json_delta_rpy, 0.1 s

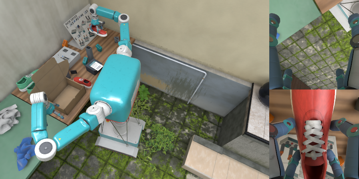R 434 -609 234, 2 0 -100, 80 60 2, 69, tips 0 -45 123, 39 0 123, 0 38 122, -39 0 123. L 352 322 254, 0 0 -100, 0 -100 0, 126, tips 0 73 123, 73 0 123, 0 -73 123, -73 0 123. Base. Camera -257 655 1314, 12 -54 -83, -96 -27 5

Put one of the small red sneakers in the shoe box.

{"right": {"position": {"x": -2.2, "y": 22.6, "z": -0.1}, "rotation": {"roll": 0.3, "pitch": -0.3, "yaw": -3.4}, "grip": 0.43}, "left": {"position": {"x": -0.6, "y": 1.2, "z": 0.0}}}
